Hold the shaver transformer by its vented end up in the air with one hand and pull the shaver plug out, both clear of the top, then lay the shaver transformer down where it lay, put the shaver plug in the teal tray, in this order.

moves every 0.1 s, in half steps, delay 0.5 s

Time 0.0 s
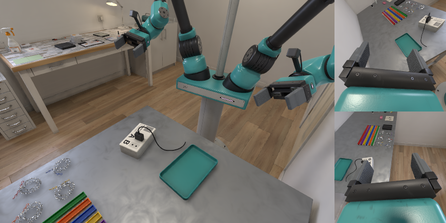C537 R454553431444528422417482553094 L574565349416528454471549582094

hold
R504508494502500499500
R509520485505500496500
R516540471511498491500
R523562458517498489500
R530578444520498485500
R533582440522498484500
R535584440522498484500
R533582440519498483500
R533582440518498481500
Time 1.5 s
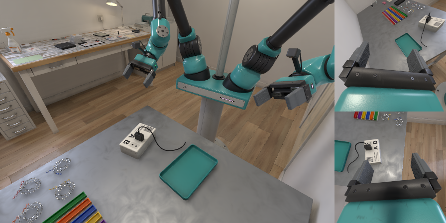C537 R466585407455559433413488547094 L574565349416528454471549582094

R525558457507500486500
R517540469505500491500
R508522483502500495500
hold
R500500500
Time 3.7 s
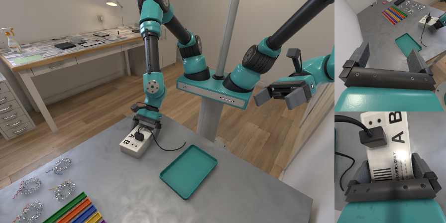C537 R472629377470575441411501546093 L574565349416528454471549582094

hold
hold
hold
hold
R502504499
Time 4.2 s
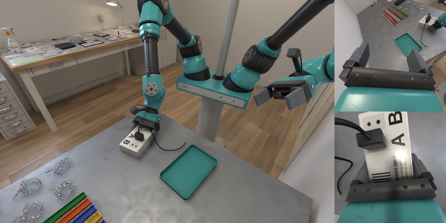C537 R472630376470575441411500546085 L574565349416528454471549582094

hold
hold
hold
hold
R500498500 L488502503503504501500
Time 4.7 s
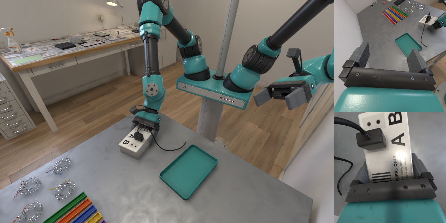C537 R472630376470575441411500546085 L574565349416528454471549582094

R500492500 L473504507506510500500
R502478499500498500500 L449506513512518497500
R500464500 L430508519518526497460
R500456500496494502500 L416512522521528493460
R503452503494490502500 L410512523520528491462
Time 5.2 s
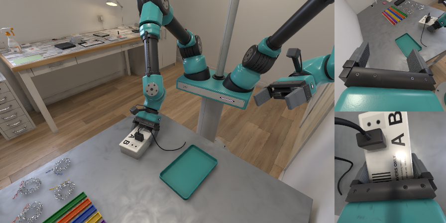C537 R472630376470575441411500546085 L573565349416528454471549582094

R504450505494488502500 L406512524521528487500
R507452506494484502500 L404514525521526483500
R504452505493484505500 L400514525519522479500
R504452505493484505500 L400514525516520476500
R506456504494484502500 L402514524513516475500
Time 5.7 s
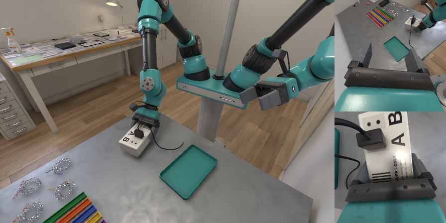C537 R472623376472575440409500542085 L556567354410536477491536593075

R503458503494486502500 L401514522510512472500
R503464503494490502500 L400514520507508471500
R503472501494492502500 L400514520505504472500
R502482499 L402516520501500471500
L403514517497496473500
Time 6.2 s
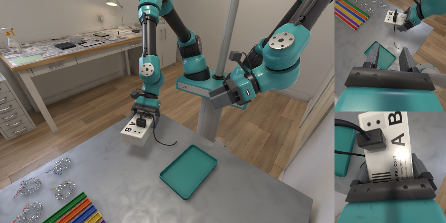C537 R474611378479572434404499528085 L528571361416554505517519597050

R497492499498500501500 L409512515495492478500
L421512514494492481500
R500492500496500502500 L444508511495492487500
L467504505497494493500
L486502502
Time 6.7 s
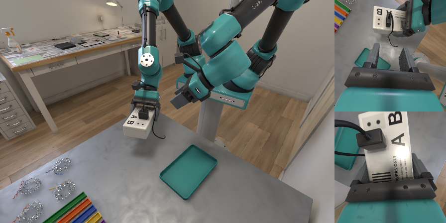C537 R475605379484570430402498521085 L501575367434574512526508596050

hold
R499494498 L502500499
hold
hold
hold
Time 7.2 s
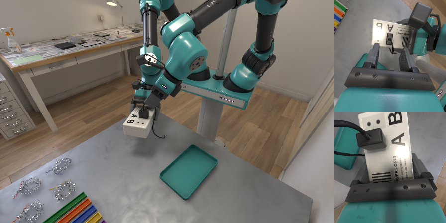C537 R475605379483569430402498521085 L484577369444582506521508597050

R499492498
R498490496
hold
hold
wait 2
L496504500498500501500
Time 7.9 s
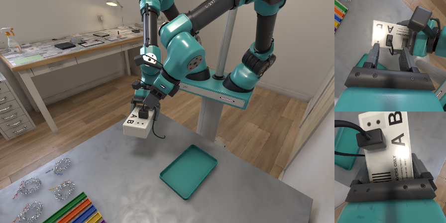C537 R475605379483569430402498521085 L484577369443582506521508597050

L491512499496498502500
L482526499496498502500
L474538500
L468546501
L468544501498500501478
L476536499
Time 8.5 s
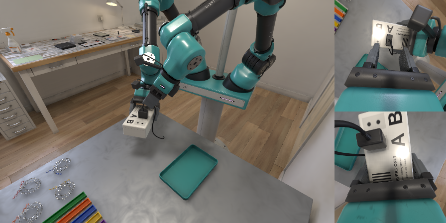C537 R474604378483569430402498521085 L484578369443582505521509597050

L483524501
L492512501
L496506502500500500470
hold
hold
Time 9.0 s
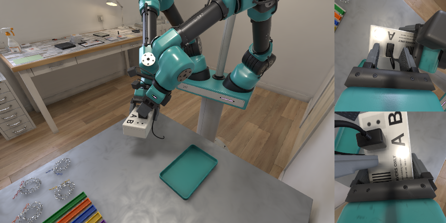C537 R474604378483569430402498521085 L476589370443582503520511597044

L500500500
hold
hold
L500498500
L500494500
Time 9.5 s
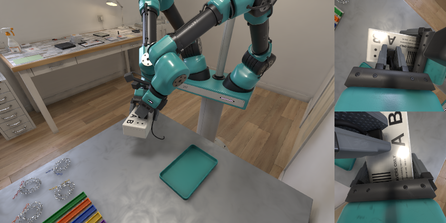C537 R474604378483569430402498521085 L474591370442582503520511597018

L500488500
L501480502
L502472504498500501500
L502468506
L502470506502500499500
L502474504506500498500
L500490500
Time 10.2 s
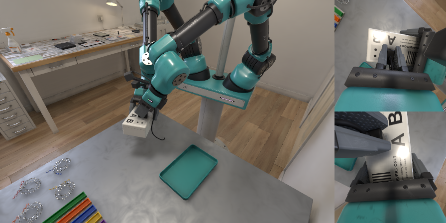C537 R474603378483568429402498521085 L474590370443582502520511597017

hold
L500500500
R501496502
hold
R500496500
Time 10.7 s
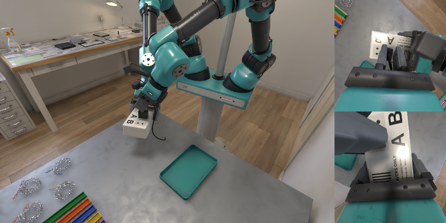C537 R474605378483569430402498521085 L475584370443582503520510598016

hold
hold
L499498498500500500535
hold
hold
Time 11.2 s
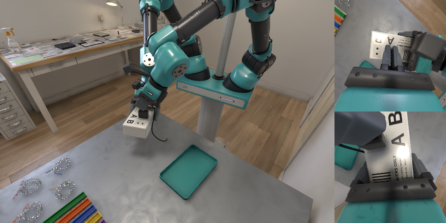C537 R475605379483569430402498521085 L475584370443582504520510598004

hold
hold
hold
hold
L500508500
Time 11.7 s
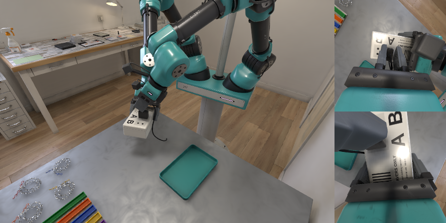C537 R475605379483569430402498521085 L474584370443582504520509598028

L502518499498500501500
L502530499
L499534498501500502489
L499530498
L501520497498500501461
L500512500
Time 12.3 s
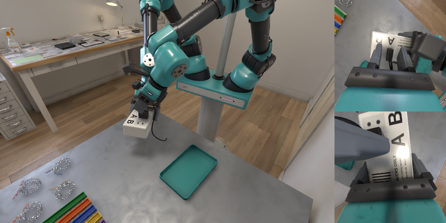C537 R475605379483569430402498521085 L474585370443582503520510598039

L500506500
hold
hold
hold
L500496500
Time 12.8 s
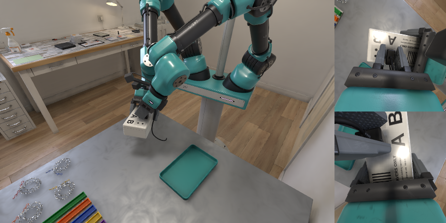C537 R475605379483569430402498521085 L475592370442582503520511597018

L500492500498500501500
L501486502
L502482504498500501500
L502480506498500501500
L502480506
L502482504502500499500
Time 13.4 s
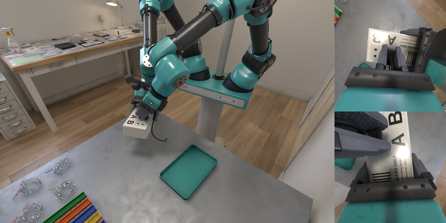C537 R475605379483569430402498521085 L475592370442582503520511597017

L502484504504500498500
L502486506
hold
hold
hold
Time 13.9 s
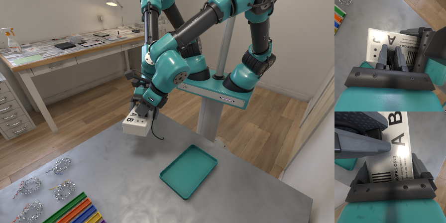C537 R474602378484567428402498520085 L475589370442581501519513597017

L503486503
L503482501500502500500
L504478498498500501500
L504474498497500499500
L504472498
L504476498498500501500
hold
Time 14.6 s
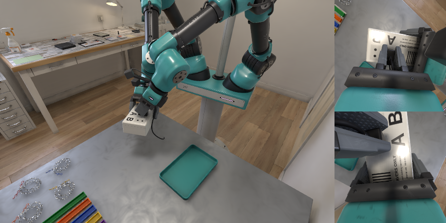C537 R474602378484567428402498520085 L475589370442582501519512597017

L498500501
hold
L500500500
hold
hold
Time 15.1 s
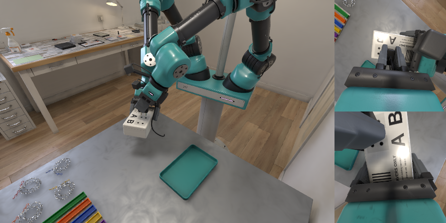C537 R475605379483569430402498521085 L475584370442582500519514597017

R498506496500504500500 L512498493496504502500
R496522495501512497500 L529496481490506502500
R492548492504520494500 L552498463484510503500
R489566489506526493500 L570502451479514502500
R491570489507528495500 L581516444477516501500
R492564492505524496500 L584528443476516499500
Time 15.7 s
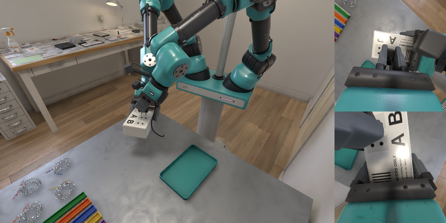C537 R474606379482569430403498522085 L476584369442581499520515597017

R496548495503514497500 L581544446478514499500
R497532499 L576554448479514496500
R500518500 L571562453482512493500
R500512500 L566566457486510493500
L554560464489508494500
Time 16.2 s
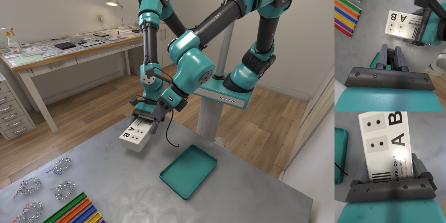C537 R472623376472575440410501544085 L495587356440580491532534589017

R500502500501500502510 L540550472491506495500
L525534483494504496500
L516520491497502497500
hold
hold
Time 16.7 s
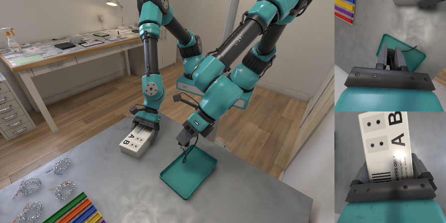C537 R472629376471575441411501545085 L513604343443580484543546578017

R500502500
L500500500
R500498500 L500502500
R503488507 L500510500
R506476515 L500520500
